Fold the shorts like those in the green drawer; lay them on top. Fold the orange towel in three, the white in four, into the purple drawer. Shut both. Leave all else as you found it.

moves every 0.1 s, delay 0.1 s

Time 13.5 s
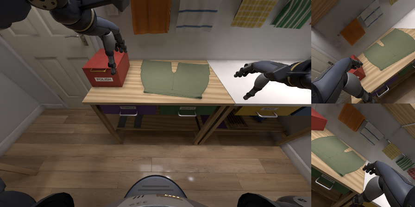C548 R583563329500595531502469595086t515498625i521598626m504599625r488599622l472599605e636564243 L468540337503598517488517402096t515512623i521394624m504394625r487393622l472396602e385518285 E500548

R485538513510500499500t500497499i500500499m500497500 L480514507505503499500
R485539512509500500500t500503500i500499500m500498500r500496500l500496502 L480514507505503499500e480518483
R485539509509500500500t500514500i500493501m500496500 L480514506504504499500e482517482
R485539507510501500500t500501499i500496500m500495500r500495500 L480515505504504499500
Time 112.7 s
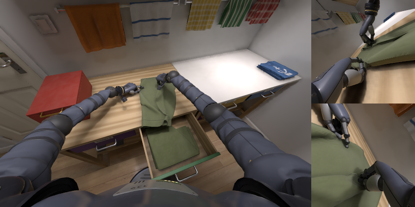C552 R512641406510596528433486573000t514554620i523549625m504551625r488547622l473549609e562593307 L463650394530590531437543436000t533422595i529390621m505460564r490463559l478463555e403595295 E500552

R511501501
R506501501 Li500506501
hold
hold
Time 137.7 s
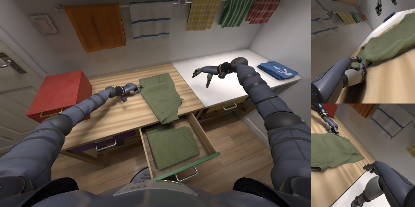C552 R576616388488598513434482573096t515489623i521603625m504606625r487605622l472602604e609583289 L463650394530590531437543436000t533422595i529390621m505460564r490463559l478463555e403595295 E500552

R492508487504492508500t500505501m500499500r500497500
R492508487505491508500t500511502i500501500m500497500r500495500l500497502
R491508488505491508500t500504500i500502499m500495500 Li499505502
R491508488505492508500t500503500i500499499m500495500r500496500l500497501
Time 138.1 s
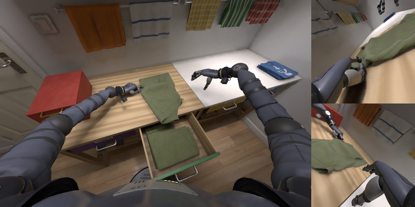C552 R573618384479596516429473565092t515494624i521598627m504604625r487603622l472601604e610587285 L463650394530590531437543436000t533422595i529390621m505460564r490463559l478463555e402595295 E500552

R491508488504492508500t500500499i500496499m500495500r500496500l500497501
R492508488504492508500t500503499i500496498m500495500r500496500l500496502
R491508488505491508500m500495500r500496500
R491509488505491508500t500505500i500500499m500495500r500496500l500498501e497511494
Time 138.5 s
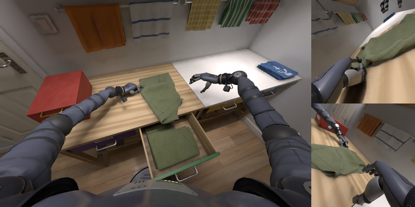C552 R568621378464591520426459553080t515499624i521593627m504597625r488596622l473593608e610593281 L463650394530590531437543436000t533422595i529390621m505460564r490463559l478463555e403595295 E500552

R491509488504492508500t500504500i500497500m500495500r500496500e497510495
R491509488504492508500t500506500i500495500m500495500r500496500l500496501 Li500505502
R491508488504492508500t500505500m500495500r500495500l500496501
R491509488504491508500t500506500i500495500m500495500r500495500l500495500
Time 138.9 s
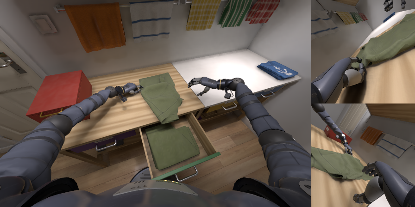C552 R564624373451585521425447540071t515505624i521589625m504591625r488592622l473591609e608597278 L463650394530590531437543436000t533422595i529390621m505460564r490463559l478463555e402594295 E500552

R491508488505491508500t500505500i500495500m500495500r500495500l500496500
R491509488505492508500t500505500i500495500m500495500r500495500l500495500
R491509490504492508500t500505500i500495500m500495500r500495500
R491509491503493507500t500504500i500495500m500495500r500495500l500496500
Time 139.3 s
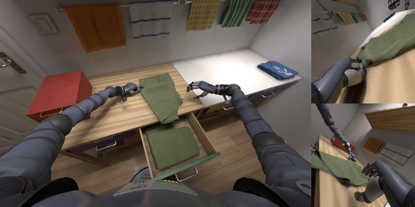C552 R560627368439576520428436526058t515511624i521583625m504585625r488586622l473584609e605602277 L463650394530590531437543436000t533422595i529390622m505460564r490463559l478463555e402594295 E500552

R490508495502495505500t500504500i500495500m500495500r500495500
R491510497501497502500t500504500i500498500m500499500r500494500l500496500
R491510500501498501500t501515498i500493499m500496499
R491510502t500504500i500496500m500495500r500495500l500497500
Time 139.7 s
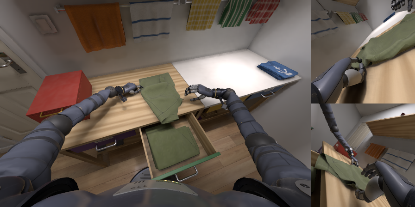C552 R555631365432571518432429518048t515516624i521578625m504579625r488579622l473580609e600605279 L463650394530590531437543436000t533422595i529390622m505460564r490463559l478463555e402594295 E500552

R490510503r500497500l500498500
R491510503t499499500m500500501r500496500l500497500
R491510502t500509499i500495500m500499500
R491510502t500499500i500499500l500498500
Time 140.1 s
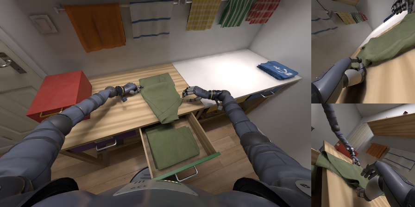C552 R552635366431571518432429517039t515521624i521574625m504575625r488574622l473577609e597607280 L463650394530590531437543436000t533422595i529390622m505460564r490463559l478463555e402594295 E500552

R494507502t500505499i500496499m500496499
Rt500495501i500501500m500497500 Li499504501
hold
hold
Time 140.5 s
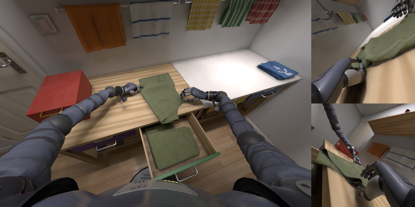C552 R549638367431571518432429517033t515524624i521571625m504572625r488572622l472575609e595607281 L463650394530590531437543436000t533422595i529390621m505460564r490463559l478463555e402594295 E500552

R497502500
R494503501
R492503501
R492502502
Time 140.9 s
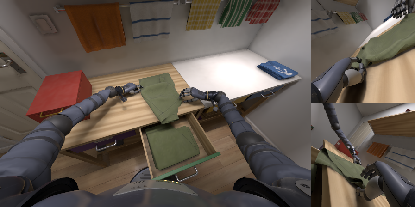C552 R547639367431571518432429517035t515522624i521572625m504572625r488572622l472575609e594608281 L463650394530590531437543436000t533422595i528390621m505460564r490463559l478463555e402594295 E500552

R491501502
R491501502t499498500 Li500505502
R491501501
R492501501
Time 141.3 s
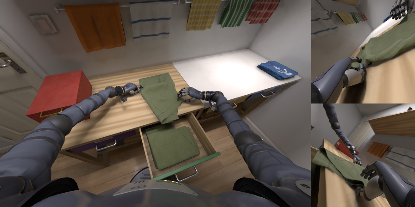C552 R544639368432571518432429517034t515523624i521572625m504572625r488572622l472575609e593608282 L463650394530590531437543436000t533422595i529390621m505460564r490463559l478463555e402594295 E500552

R495501501
Rt500497501
hold
Rt500500501i500499500r500494500l500494500
Rt501507499i500496500m500498500
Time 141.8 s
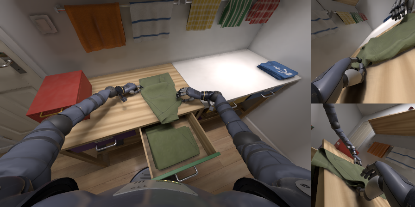C552 R542639368432571518431429517034t515523624i521572625m504572625r488572622l472575609e592609282 L463650394530590531437543436000t533422595i529390621m505460564r490463559l478463555e402594296 E500552

Rt501514497i500492499m500496499l500494500
Rt501516496i500491498m500495499r500497500l500497500
Rt499495501i500501500m500499500r500503500l500503500
Rt499493502i500502501m500501501r500498500l500498500
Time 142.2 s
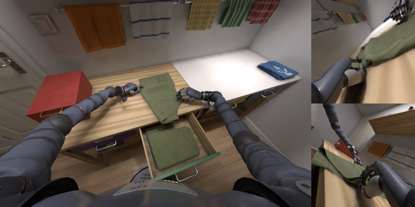C552 R542639368432571518431429517018t516534622i521565624m504569624r488566622l472568609e592609282 L463650394530590531437543436000t533422595i529390621m505460564r490463559l478463555e402594295 E500552

Rt499491503m500499501r500501500l500501500
Rt500499500i500501500m500501500r500496500l500496500
R500501500t501508498i500497499m500498499r500497500l500497500
Rt500502500i500497500m500497500r500499500l500499500
Rt501505499i500498500m500498500r500498500l500498500
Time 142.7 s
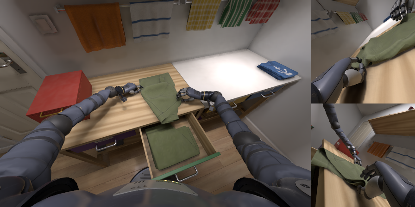C552 R542639368431571518432429517024t515529624i521567625m504569625r488565622l472567609e592609282 L463650394530590531437543436000t533422595i529390621m505460564r490463559l478463555e402594295 E500552

Rt501512497i500494499m500497500
Rt500498500i500500501m500498500r500501500l500501500
Rt500502500i500498500r500497500l500497500
Rt499494503i500500501m500498501r500499500l500499500
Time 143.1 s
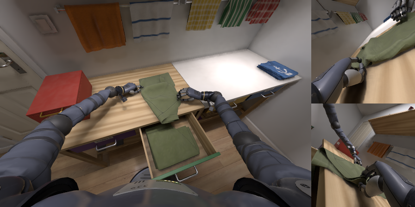C552 R542639368431571518432429517011t516537622i521562625m504565625r488563622l472565609e592609282 L463650394530590531437543436000t533422595i529390621m505460564r490463559l478463555e402594295 E500552

Rt500502500i500497499m500499500r500496500l501496500
Rt501511497i500493498m500497499r500497500l501497500
Rt500501500i501500500m500499500r500497500l500497500
R501501500t500506499i500498500m500498500r500497500l500497500
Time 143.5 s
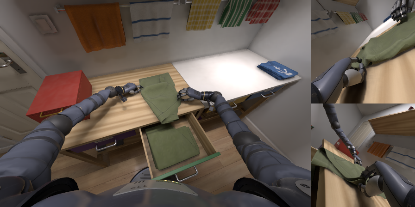C552 R542639368431571518432429517011t515536623i521560624m504563625r488560622l473562609e592609282 L463650394530590531437543436000t533422595i529390621m505460564r490463559l478463555e402594295 E500552

Rt501511496i500495498m500496499
Rt502519492i499489496m500494497r500498500l500498500
Rt502518492i499489496m500494497r500498500l500498500
Rt503519491i499488496m500495498
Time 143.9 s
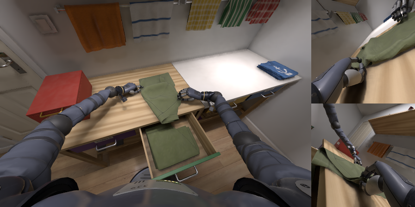C552 R542639367431571518432429517000t516543621i521557624m504559624r488557622l472559609e592609282 L463650394530590531437543436000t533422595i529390621m505460564r490463559l478463555e402594295 E500552

Rt503521489i499486495m500495498
Rt504524487i499484494m500494498r500499500l500499500
Rt504524487i499483493m500493498r500499500l500499500
Rt505524487i500483493r500498500
Rt505525487i500482493m501492498l500498500
Rm501492497
Rt505526486r500499500
Ri501481492r500498500l500499500
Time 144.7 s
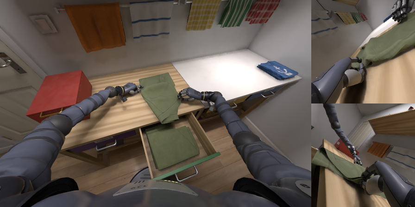C552 R542639367431571518432429517000t514545621i519558625m504557624r488554622l472556609e592609282 L463650394530590531437543436000t533422595i529390621m505460564r490463559l478463555e402594295 E500552

Rm500492496
R500501500
hold
R500500500
R499495497500502500500e508500493
R499490493500503500500
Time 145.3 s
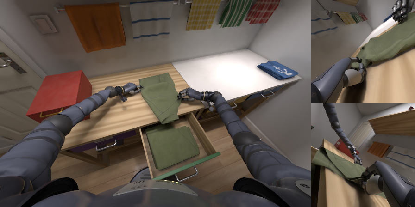C552 R542640367431571518432429517000t514545621i519558625m504557624r488552622l472555609e592609282 L463650394530590531437543436000t533422595i529390621m505460564r490463559l478463555e402594295 E500552

R500488490500503500500
R500488491500503500500
R499489491500504500500
R499489491500504500500
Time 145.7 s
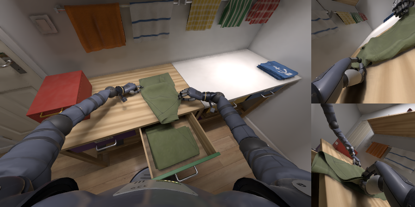C552 R542635364433571521432429521000t514545621i519558625m504557624r488552622l472555609e597610275 L463650394530590531437543436000t533422595i529390621m505460564r490463559l478463555e402595295 E500552

R499490491500504500500
R498491490500504501500
R497493489500504501500
R497494489500504500500
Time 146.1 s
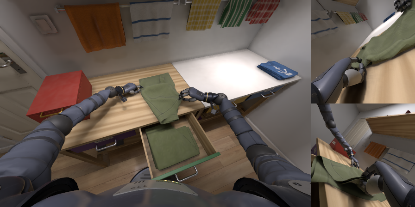C552 R542631360434571525434429525000t514545621i519558625m504557624r488552622l472555609e601611268 L463650394530590531437543436000t533422595i529390621m505460564r490463559l478463555e402595295 E500552

R496495488500504500500
R495496487500504500500
R494497487500504500500
R495497488500505500500
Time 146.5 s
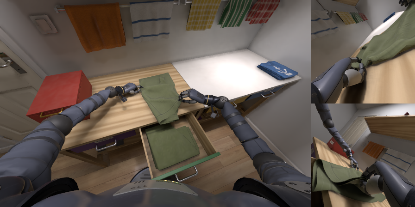C552 R540628355436571529435429529000t514545621i519558625m504557624r488552622l472555609e605612261 L463650394530590531437543436000t533422595i529390621m505460564r490463559l478463555e402595295 E500552

R495497488500505500500
R495497487500505501500e509498484
R495498487500504500500
R494498487500504500500
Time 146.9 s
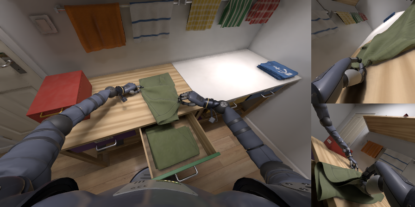C552 R538627350438571534438429533000t514545621i519558625m504557624r488552622l472555609e608612254 L463650394530590531437543436000t533422595i529390621m505460564r490463559l478463555e403595295 E500552

R494498488500505500500
R494500488500505500500
R494501488500505500500
R494502488500505500500
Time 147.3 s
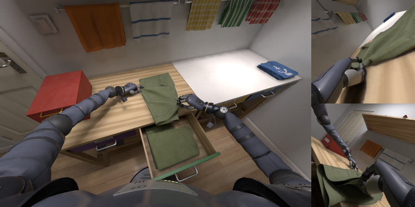C552 R535626345440571538440429537000t514545621i519558625m504557624r488552622l472555609e611611248 L463650394530590531437543436000t533422595i529390621m505460564r490463559l478463555e402594295 E500552

R494504488500506500500
R493505488500506500500
R493505488500506500500
R494505489500506500500
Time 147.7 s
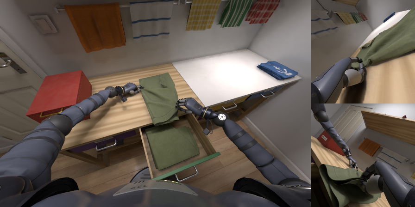C552 R533628340444571543443429542000t514545621i519558625m504557624r488552622l472555609e612610242 L463650394530590531437543436000t533422595i529390621m505460564r490463559l478463555e402594295 E500552

R494506489500506500500
R493505489500505500500
R496503493500503500500
hold
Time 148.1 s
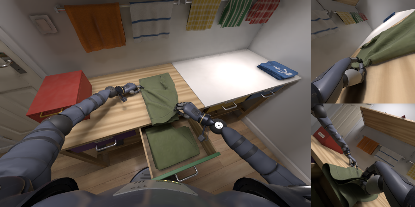C552 R530630335448571548447429547000t514545621i519558625m504557624r488552622l472555609e614608238 L463650394530590531437543436000t533422595i529390621m505460564r490463559l478463555e402594295 E500552

hold
hold
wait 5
R500501500
R501505498499498499500
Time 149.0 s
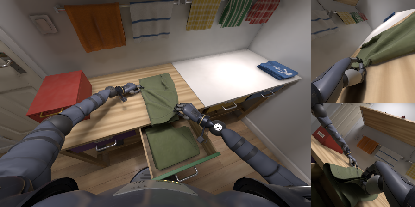C552 R530630334448571548448429547000t514545621i519558625m504557624r488552622l472555609e615608237 L463650394530590531437543436000t533422595i529390621m505460564r490463559l478463555e402594295 E500552

R502510496498496498500
R503512496497496497500
R503512496497496498500
R503511497499497499500
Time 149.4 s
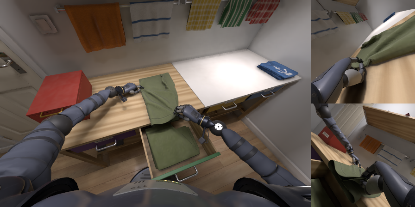C552 R531634333448574543443432547000t514545621i519558625m504557624r488552622l472555609e614609237 L463650394530590531437543436000t533422595i529390621m505460564r490463559l478463555e402594295 E500552

R502510498
R501508499
R501507500t505526486
R501504500t504519491i501485494m501494497r500501500l500501500
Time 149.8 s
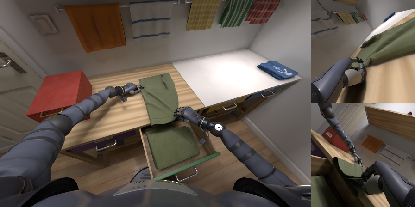C552 R531638332447574542442433546000t514545621i519558625m504557624r488552622l472555609e611611235 L463650394530590531437543436000t533422595i529390621m505460564r490463559l478463555e402594295 E500552

Rt502502499i502495498m500499500r500506500l500505500
Rt501490503i502501500m500503501r500508500l501506500
Rt500488503i501502500l500506500
Rt500488503m500503501
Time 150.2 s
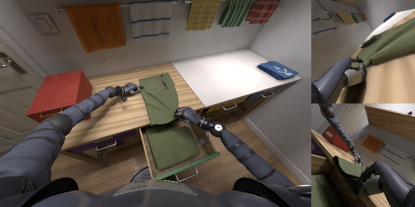C552 R532639332447574542442433546003t515540623i521558625m504558625r488558622l472560609e611612234 L463650394530590531437543436000t533422595i529390621m505460564r490463559l478463555e402594295 E500552

R500499501t500492501i500504501m500504500r500504500l500504500
Rt500497500l500504500
hold
hold
